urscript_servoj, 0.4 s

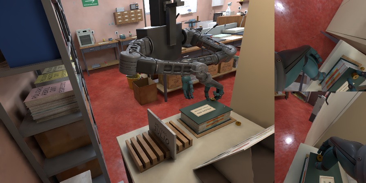R joints 92 45 -106 112 81 -40 8, 485 -56 89, 0 -1 -100, 46 89 -1, 32, tips 15 23 124, 24 70 125, 7 71 125, -10 41 66. L joints 64 25 -104 135 17 -82 -99, 342 -54 60, 80 -55 -25, 20 -14 97, 41, tips 15 -19 124, 21 -74 125, 4 -75 125, -13 -75 121. Torso joints 297. Base. Camera 918 -785 569, -78 43 -45, 54 83 -12
servoj([1.6057, 0.7822, -1.8433, 1.9541, 1.4119, -0.7011, 0.1366]) # right
rq_move(170) # right
set_thumb([0.015, 0.023, 0.124]) # right
set_index([0.024, 0.070, 0.125]) # right
set_middle([0.007, 0.071, 0.125]) # right
set_ring([-0.010, 0.041, 0.066]) # right
servoj([1.1215, 0.4447, -1.8237, 2.3550, 0.3042, -1.4289, -1.7299]) # left
rq_move(147) # left
set_thumb([0.015, -0.019, 0.124]) # left
set_index([0.021, -0.074, 0.125]) # left
set_middle([0.004, -0.075, 0.125]) # left
set_ring([-0.013, -0.075, 0.121]) # left
set_torso([0.297])
set_base([0.000, 0.000, 0.0000])

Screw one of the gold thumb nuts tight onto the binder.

servoj([1.3719, 0.7024, -1.5680, 1.7052, 1.8602, -0.9912, -0.8377]) # right
rq_move(168) # right
servoj([1.1116, 0.4466, -1.8397, 2.3408, 0.2826, -1.4148, -1.7265]) # left
set_thumb([0.015, -0.018, 0.124]) # left
set_index([0.021, -0.075, 0.125]) # left
set_middle([0.004, -0.076, 0.125]) # left
set_ring([-0.012, -0.075, 0.121]) # left
set_torso([0.305])
set_base([0.000, 0.000, -0.0002])
